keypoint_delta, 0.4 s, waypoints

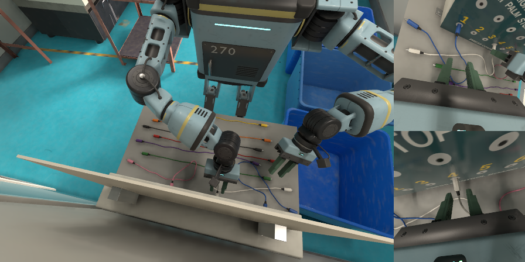R 53 683 95, -10 88 -46, -98 0 22, 30. L 256 627 142, -42 77 -49, -91 -38 19, 30. Base. Camera 765, -3 90 44, 100 3 0

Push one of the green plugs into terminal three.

R475488542467501500477501526 L500500500499500500499500501 B500500500
